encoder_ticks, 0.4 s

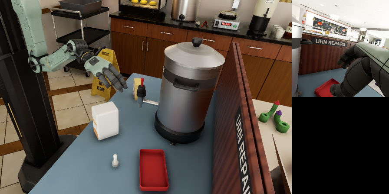R joints 11 -8 132 -14 -54 40, 593 -112 296, 65 3 -76, 59 -65 49, 60, tips 20 16 149, 31 96 150, 8 95 150, -14 49 80. Torso joints 776. Camera 902 -739 726, -24 79 -56, 94 34 7
2170,1960,3552,1887,1435,2500,60,20,16,149,31,96,150,8,95,150,-14,49,80,776

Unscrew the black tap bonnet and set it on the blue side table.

2217,1953,3559,2105,1459,2214,62,20,16,149,30,97,150,8,97,150,-14,49,80,776
